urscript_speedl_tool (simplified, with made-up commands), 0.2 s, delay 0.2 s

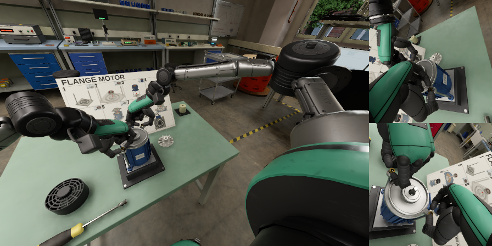R -143 329 369, 1 100 -1, -100 1 -5, 4, tips 18 33 106, 18 61 108, 6 43 70, -10 41 62, -22 40 55. L -170 329 249, -1 100 1, -50 0 -86, 4, tips 17 -33 106, 18 -61 108, 7 -43 69, -10 -40 61, -22 -40 54. Base. Head -33 32. Camera 491, 5 63 77, 100 -8 0

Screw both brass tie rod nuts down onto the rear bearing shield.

right: speedl(in_tool([0.002, 0.002, 0.000, -0.01, -0.01, -2.04]), a=5)
right: rq_move(244)
right: set_thumb([0.000, 0.000, 0.000])
right: set_index([0.000, 0.000, 0.000])
right: set_middle([0.000, -0.001, 0.007])
right: set_ring([0.000, -0.001, 0.008])
right: set_little([0.000, 0.000, 0.000])
left: speedl(in_tool([-0.002, 0.001, 0.005, -0.03, 0.00, -2.06]), a=5)
left: rq_move(244)
left: set_thumb([0.000, 0.000, 0.000])
left: set_index([0.000, 0.000, 0.000])
left: set_middle([0.000, 0.000, 0.000])
left: set_ring([0.000, 0.000, 0.000])
left: set_little([0.005, 0.001, 0.000])
set_base([0.000, 0.000, 0.00])
set_head([0.00, 0.00])
